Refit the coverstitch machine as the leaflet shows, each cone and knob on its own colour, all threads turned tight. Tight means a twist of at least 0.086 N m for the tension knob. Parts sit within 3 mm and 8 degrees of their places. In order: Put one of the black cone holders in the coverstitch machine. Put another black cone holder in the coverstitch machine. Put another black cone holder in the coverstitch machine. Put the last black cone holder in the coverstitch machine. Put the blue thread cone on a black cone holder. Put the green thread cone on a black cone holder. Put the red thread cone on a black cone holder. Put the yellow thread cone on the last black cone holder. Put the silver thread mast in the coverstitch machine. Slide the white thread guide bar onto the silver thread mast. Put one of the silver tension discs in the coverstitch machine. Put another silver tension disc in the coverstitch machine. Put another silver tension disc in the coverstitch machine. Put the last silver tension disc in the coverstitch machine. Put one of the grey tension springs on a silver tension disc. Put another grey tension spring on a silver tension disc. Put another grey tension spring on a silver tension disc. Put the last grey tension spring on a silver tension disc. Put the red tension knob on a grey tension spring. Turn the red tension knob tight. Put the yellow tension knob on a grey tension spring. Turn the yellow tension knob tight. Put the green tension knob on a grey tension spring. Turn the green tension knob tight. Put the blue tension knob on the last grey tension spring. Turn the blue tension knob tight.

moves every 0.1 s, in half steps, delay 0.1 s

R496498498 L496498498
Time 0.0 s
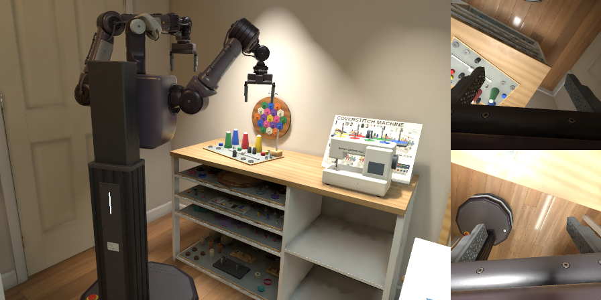C515 R537534615500600500597500476110e511467544 L445502649500600500403500524110e377456589

R498494498 L496494498
R498480498e501482506 L496482498e503484504
R496464498e501466504 L496466498e503466504
R496452498e499456506 L496452498e505460505
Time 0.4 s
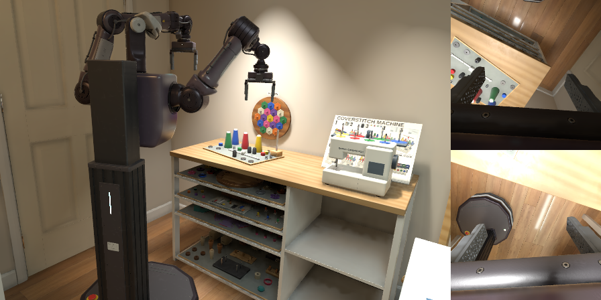C515 R537529615500600500597500476110e511463544 L445496649500600500403500524110e377452589

R496448498e495456507 L496448498e507462505
R496452500e497458508 L496452500e505462505
R498460500e501460506 L498460500e505462505
R498460500e501460504 L498460500e505462505
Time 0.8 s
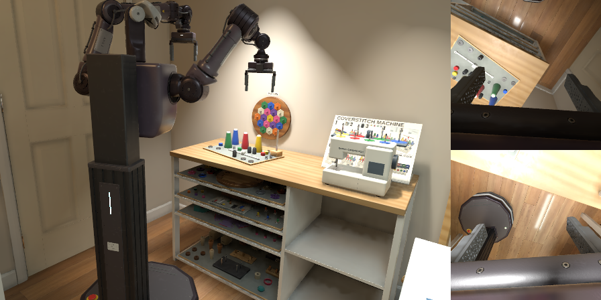C515 R537519615500600500597500476110e510453544 L445487649500600500403500524110e377443589

R498460498e501460504 L498460498e504462502
R496466498e506464501 L496468498e502462502
R496482498e508478501 Le501474504
L496496498
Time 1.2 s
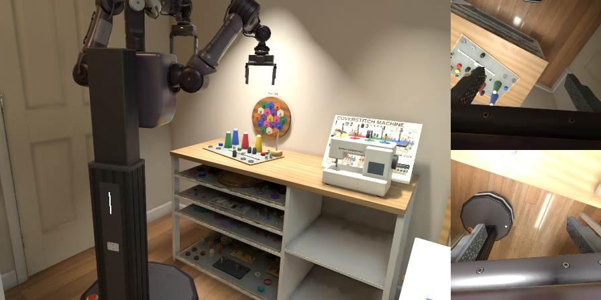C515 R537513615500600500597500476110e511446544 L445481649500600500403500524110e377435589

hold
hold
L496498498
hold
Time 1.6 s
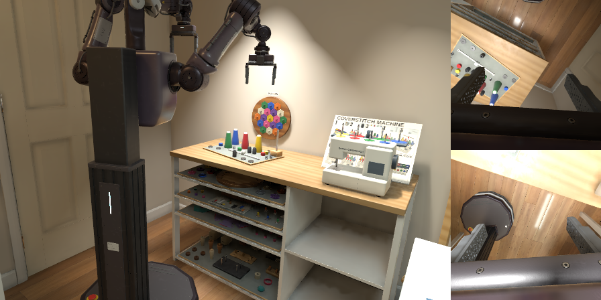C515 R537513616500600500597500476110e511446544 L445481649500600500403500524110e377435590

B501499496
B503497488
B505494477
B508491467
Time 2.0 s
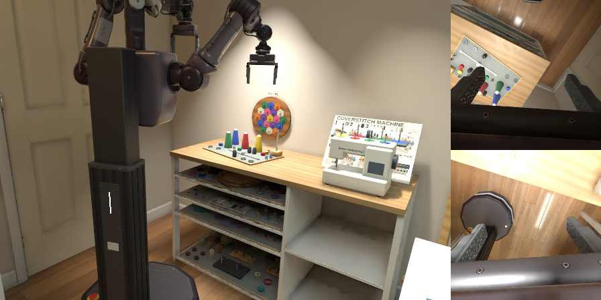C515 R541513611500600500596500473110e513446541 L449481648500600500404500528110e380435591

B510488458
B512486450
B513484443
B514483436
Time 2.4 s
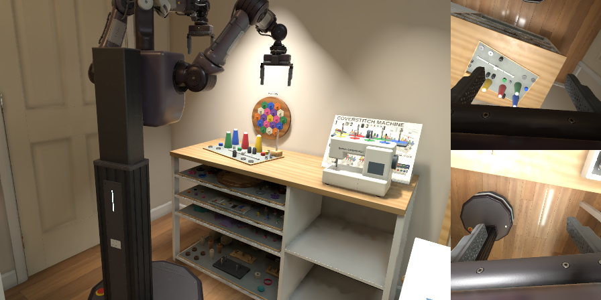C515 R557513594500600500591500458110e518446529 L473481644499600500409500542110e395435598

B515481431
B516480427
B517479424
B517478422
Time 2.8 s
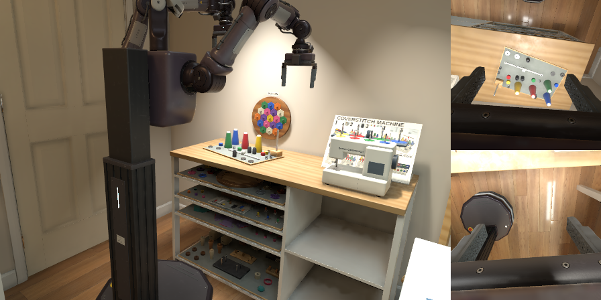C515 R575513563500600500579500439110e522446508 L504481631500600500421500561110e418435604

B517478422
B517479424
B516480426
B515480430
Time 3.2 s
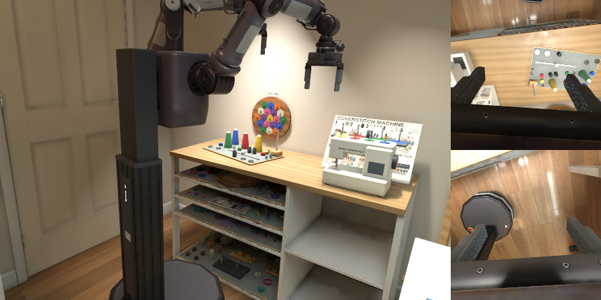C515 R587513523500600500560500420110e522446487 L536481608499600500440500580110e443435605

B515482435
B514484441
B512486448
B510488457
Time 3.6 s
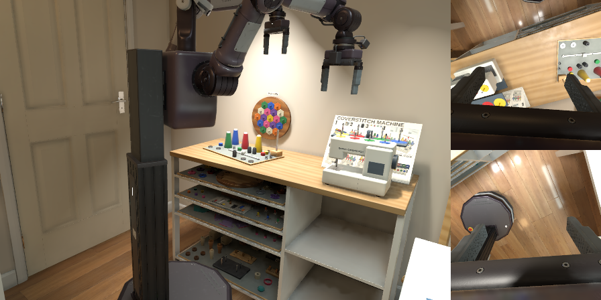C515 R589513496500600500545500411110e518446470 L554481588499600500455500589110e462435601

B508491466
B505493475
B503496485
hold
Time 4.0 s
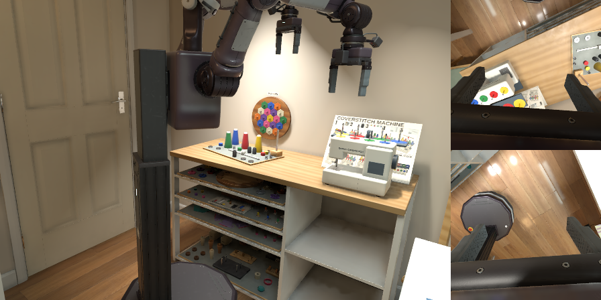C515 R588513485500600500539500408110e515446463 L559481579499600500461500592110e470435598

hold
hold
hold
hold
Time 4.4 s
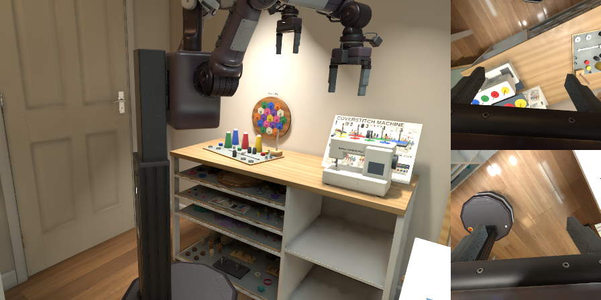C515 R588513486500600500540500408110e515446464 L559481580500600500461500592110e470435598

hold
hold
hold
hold
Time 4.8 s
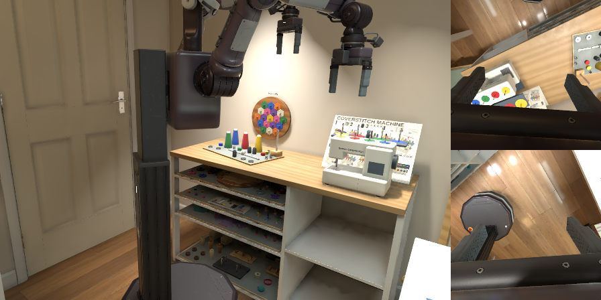C515 R588513486500600500540500408110e515446463 L559481579499600500461500592110e470435598

hold
L496500500
L498504498498500502500
L499508496494498503500
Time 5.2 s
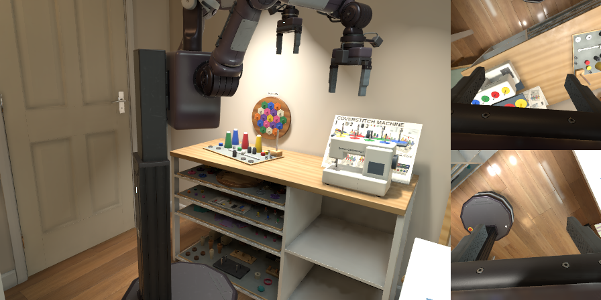C515 R588513486500600500540500408110e515446463 L559481579498600499460500592110e471435598

L499512496492496503500
L499516494489496505500
L499520492485496506500
L499522490483494506500
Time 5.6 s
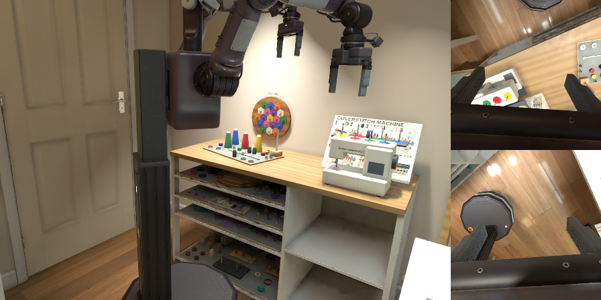C515 R588513486500600500540500408110e515446463 L559485577495599491458506590110e474436604

L498524488481492508500
L498526486477492509500
L498526486474490511500
L496524485474488513500
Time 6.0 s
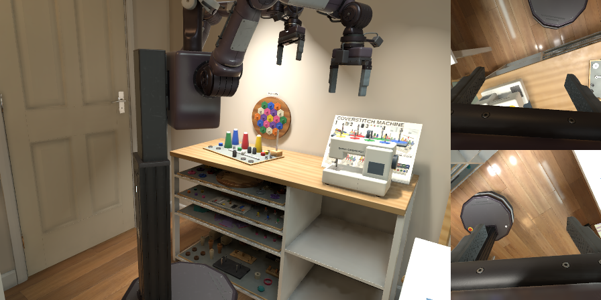C515 R588513486500600500540500408110e515446463 L560491574488595471449519584110e479439615

L496522485472486515500
L496520485472484517500
L495518489469484518500
L495514493467482518500
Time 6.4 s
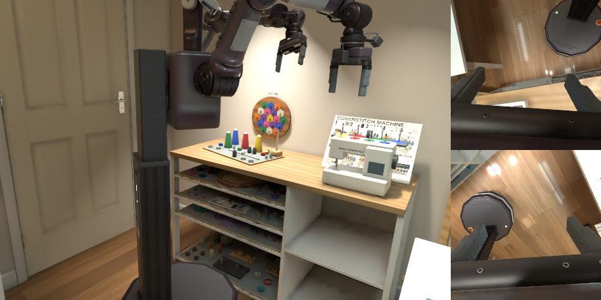C515 R588513486500600500540500408110e515446463 L560496571482586452438528573110e485446629

L498510498467478520500
L500508504467476524500
L500506512467474526500
L501504522467472526500
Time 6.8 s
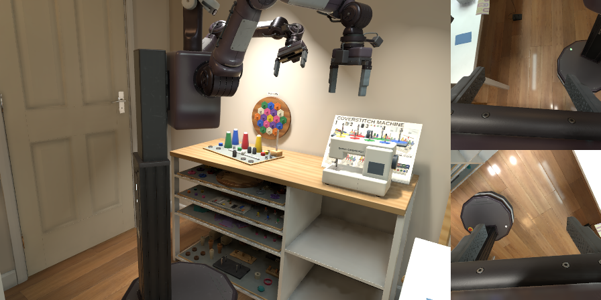C515 R588513486500600500540500408110e515446463 L560498571479567429421532552110e489460646

L504504531468470528500
L507504543468468530500
L507506553468466532500
L508512564469464534500
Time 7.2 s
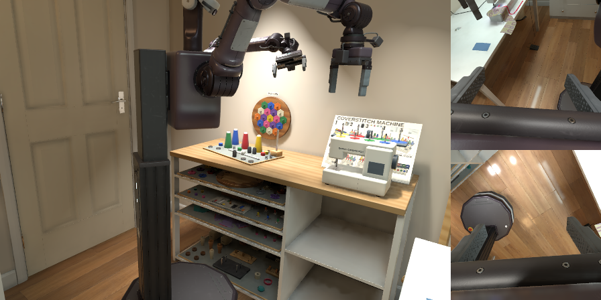C515 R588513486500600500540500408110e515446463 L563499582489540409404518520110e486478663

L507518575473462535500
L505524585475462537500e456588549
L502530593475460539500e446588542
L497538602477460539500e437580538
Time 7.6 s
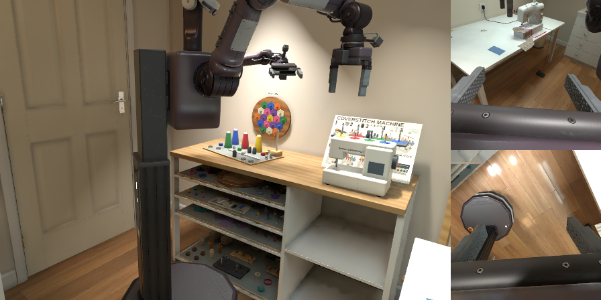C515 R588513486500600500540500408110e515446463 L564505599507523403401493492110e475498674

L489546607481458540500e424568531
L482552611483458542500e419558522
L474556612485458542500e416548514
L466560611489458543500e414532509
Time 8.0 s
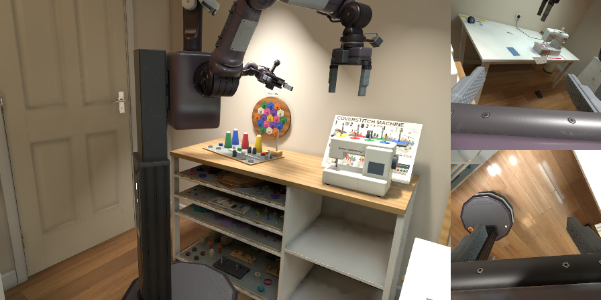C515 R588513486500600500540500408110e515446463 L561516624533515407416460464110e455511679

L458564608492458545500e413518501
L449564604494458546500e414508497
R498500498 L441562599496458546500e414492493
L436558593500460544500e423480490
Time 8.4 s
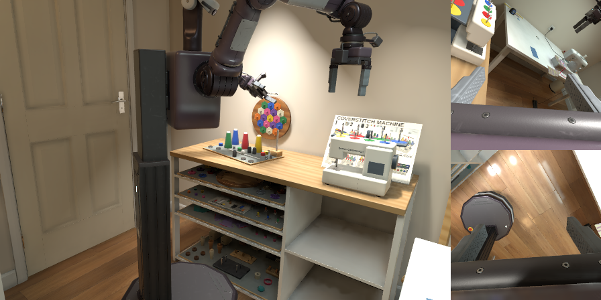C515 R588513486500600500540500408110e515446463 L550530648554527420451433444110e434512679

L431552586504462545500e431468485
L428548578504464545500
L427542569506464545500
L426540563508466547500e460450483
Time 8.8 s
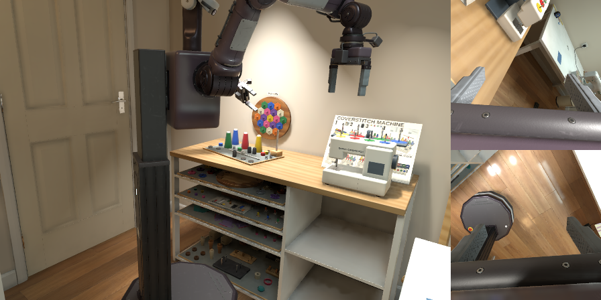C515 R587513486500600500540500408110e515446463 L533542668562553441500426433110e419503675

L426534557508468547500e470440484
L425532551510468548500e478436481
L430522542511470544500e488436480
L435518534513472542500e498438482
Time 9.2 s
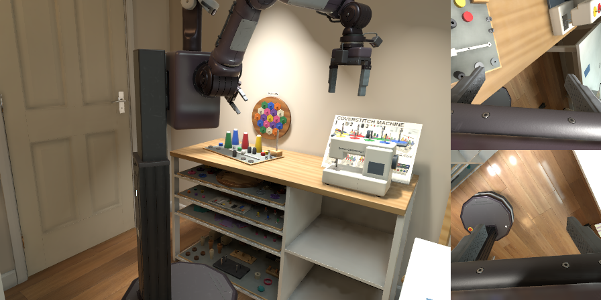C515 R588513486500600500540500408110e515446463 L519548678553574458536435433110e413489670

L440514529513476540500e506440485
L447508524514478536500e514440484
L453504520514480534500e520442484
L460502515514482532500e526448487
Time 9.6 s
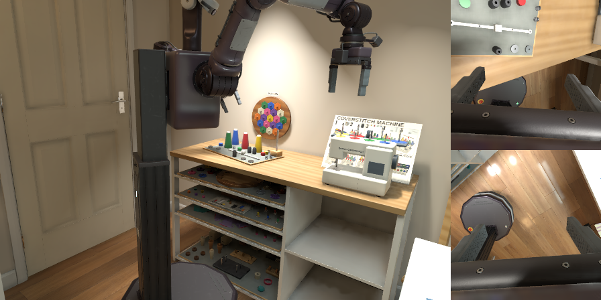C515 R588513486500600500540500408110e515446463 L507551684535590474564457436110e415475666

L466500514514484530500e530450488
L470498510515488526500e532454488
L475498507515490524500e532460488
L479498503513490522500e533466490
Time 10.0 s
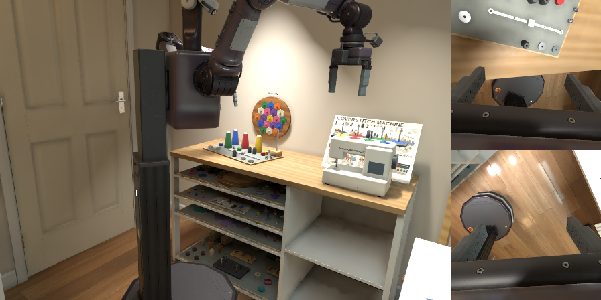C515 R588513486500600500540500408110e515446463 L501551687517598488577479440110e421465663

L482498502512492520500e531472492
L486498502510494515500e529476492
L490498501508494513500
L492498501509496511500
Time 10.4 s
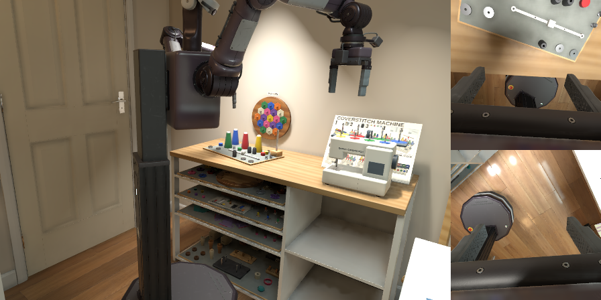C515 R588513486500600500540500408110e515446463 L498551688504600497583495444110e427460661

L492498499507498507500
L494498499503498504500
L496498500502498502500
L496498500502500502500
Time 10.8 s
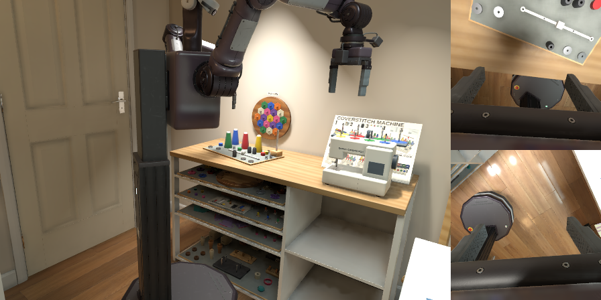C515 R588513486500600500540500408110e515446463 L497551688500600500583500445110e430458660

hold
hold
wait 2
L496498498
hold
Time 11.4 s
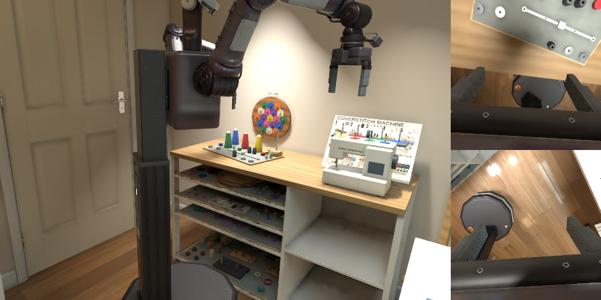C515 R588513486500600500540500408110e515446463 L497551688500600500583500444110e430458660

hold
L503514494500500500460
L509534489500500498460
L516558484500500498460
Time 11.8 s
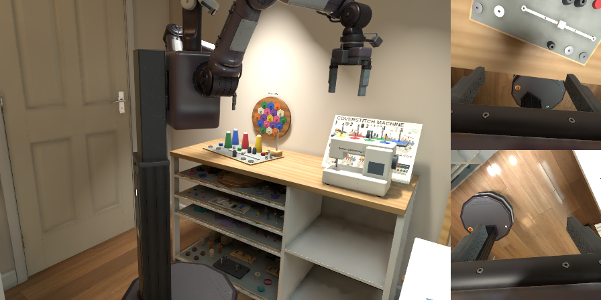C515 R588513486500600500540500408110e515446463 L499556686500600500583500444110e431460661

L521576478
L525586475500500500460
L527588475500500500460
L527588475500500498460
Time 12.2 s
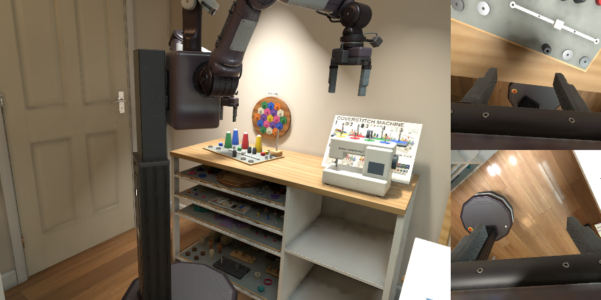C515 R588513486500600500540500408110e515446463 L504573682499600500583500444063e439466668

L525586475500500498472
L525586475
L525584477
L521574478
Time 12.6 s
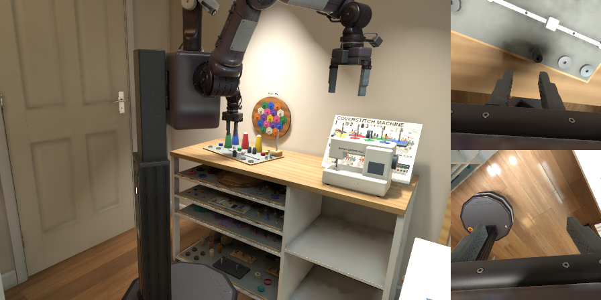C515 R588513486500600500540500408110e515446463 L510593677499600500583500444035e453474673

L518558482
L512540487
L507524491
L502510496
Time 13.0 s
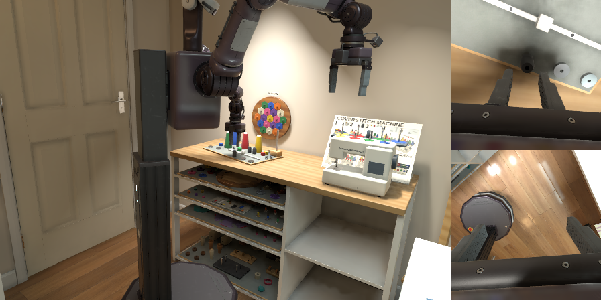C515 R588513486500600500540500408110e515446463 L513603674500600500583500444035e460479674

hold
hold
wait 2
L498512500
L498524502
